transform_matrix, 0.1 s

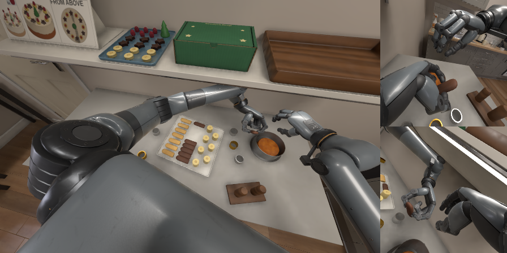R 555 -132 229, 42 28 -86, 57 66 49, 27, tips 17 25 124, 26 69 125, 6 69 124, -13 40 67. L 522 -66 151, -69 -35 -63, -49 87 5, 12, tips 17 -26 108, 26 -65 109, 6 -44 70, -13 -41 63. Base. Head 30 56. Camera 112 35 659, 48 28 -83, 50 -87 0
right matrix: -0.702 0.573 0.423 0.555 0.702 0.655 0.278 -0.132 -0.118 0.492 -0.862 0.229; gripper: 0.027; thumb: 0.017 0.025 0.124; index: 0.026 0.069 0.125; middle: 0.006 0.069 0.124; ring: -0.013 0.040 0.067
left matrix: -0.534 -0.492 -0.688 0.522 -0.345 0.869 -0.355 -0.066 0.772 0.048 -0.634 0.151; gripper: 0.012; thumb: 0.017 -0.026 0.108; index: 0.026 -0.065 0.109; middle: 0.006 -0.044 0.070; ring: -0.013 -0.041 0.063
base: 0.000 0.000 0.000
head: 0.525 0.976

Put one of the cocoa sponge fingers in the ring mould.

right matrix: -0.703 0.573 0.423 0.556 0.702 0.655 0.279 -0.132 -0.117 0.493 -0.862 0.229; thumb: 0.016 0.025 0.123; index: 0.025 0.069 0.124; ring: -0.013 0.040 0.066
left matrix: -0.363 -0.694 -0.622 0.556 -0.407 0.719 -0.564 -0.100 0.838 0.049 -0.543 0.166; gripper: 0.011; thumb: 0.017 -0.026 0.107; index: 0.026 -0.063 0.108; middle: 0.006 -0.044 0.071
